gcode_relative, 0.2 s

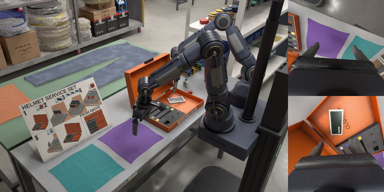R 466 13 123, 4 6 -100, -86 52 0, 84. L 299 487 183, 10 2 -99, -23 97 0, 110. Base. Camera -356 1205 976, 56 -63 -54, -75 -66 0

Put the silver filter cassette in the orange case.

T1 G91 G1 X-3.8 Y-1.1 Z-12.3 A-2.7 B1.8 C-2.5 S83.7
